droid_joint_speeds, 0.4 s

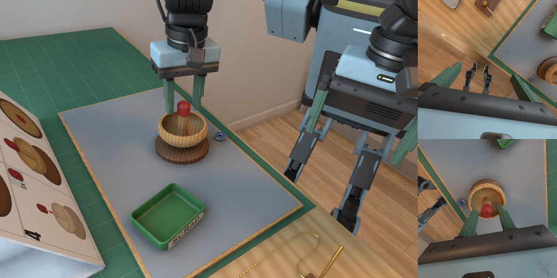R joints -10 138 33 105 122 -67 161, 500 -307 115, 0 0 -100, 83 -56 0, 44. L joints 136 9 -87 82 -75 97 -106, 502 -10 176, 0 0 -100, 0 -100 0, 110. Torso joints 366. Base. Camera 908 -41 426, -70 -35 -63, -51 86 9

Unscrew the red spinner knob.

[-0.01, 0.00, -0.01, 0.00, -0.01, 0.02, 0.00, 0.60, 0.00, 0.00, 0.00, 0.00, 0.00, 0.00, 0.00, 0.00, 0.000, 0.000, 0.000, 0.000]
